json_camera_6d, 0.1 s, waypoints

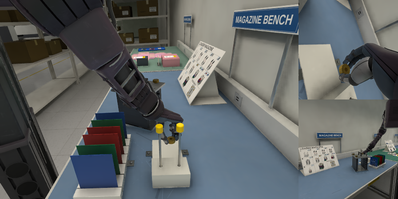R 67 120 522, 17 95 26, 83 -29 49, 20, tips 13 22 104, 20 54 105, 5 54 105, -8 34 48, -18 34 43. Base. Camera 415, -6 -90 -43
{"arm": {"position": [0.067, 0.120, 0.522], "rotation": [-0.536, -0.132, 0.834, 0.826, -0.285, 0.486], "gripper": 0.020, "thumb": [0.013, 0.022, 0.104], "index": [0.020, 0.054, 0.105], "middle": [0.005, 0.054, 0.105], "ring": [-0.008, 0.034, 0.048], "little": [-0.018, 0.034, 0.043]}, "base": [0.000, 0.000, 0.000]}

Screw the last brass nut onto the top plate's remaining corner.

{"arm": {"position": [-0.008, 0.043, 0.542], "rotation": [-0.820, 0.010, 0.572, 0.524, -0.388, 0.759], "gripper": 0.005, "thumb": [0.015, 0.043, 0.098], "index": [0.018, 0.044, 0.102], "middle": [0.005, 0.045, 0.101], "ring": [-0.008, 0.034, 0.048], "little": [-0.018, 0.034, 0.043]}, "base": [0.000, 0.000, -0.001]}
